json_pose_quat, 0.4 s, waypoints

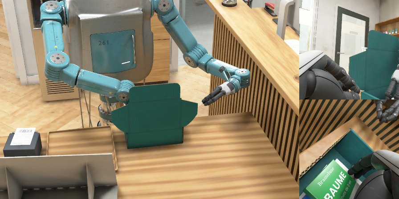R 456 82 841, 0 0 -100, 11 99 0, 90, tips 15 -4 124, 21 98 125, 4 103 125. L 452 315 928, 3 -87 -49, -83 25 -50, 0, tips 15 -41 124, 22 -51 125, 4 -50 125. Base. Camera 1937 -327 1913, -83 22 -52, 27 96 -1
{"right": {"position": [0.456, 0.082, 0.841], "rotation": [0.000, 0.056, 0.998, 0.001], "gripper": 0.090, "thumb": [0.015, -0.004, 0.124], "index": [0.021, 0.098, 0.125], "middle": [0.004, 0.103, 0.125]}, "left": {"position": [0.452, 0.315, 0.928], "rotation": [0.227, 0.410, -0.758, 0.453], "gripper": 0.000, "thumb": [0.015, -0.041, 0.124], "index": [0.022, -0.051, 0.125], "middle": [0.004, -0.050, 0.125]}, "base": [0.000, 0.000, 0.000]}

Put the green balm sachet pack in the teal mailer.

{"right": {"position": [0.450, 0.076, 0.885], "rotation": [0.000, 0.056, 0.998, 0.000], "gripper": 0.096, "thumb": [0.015, -0.018, 0.119], "index": [0.021, 0.112, 0.120], "middle": [0.004, 0.115, 0.121]}, "left": {"thumb": [0.015, -0.045, 0.123], "index": [0.021, -0.048, 0.125], "middle": [0.005, -0.049, 0.125]}}
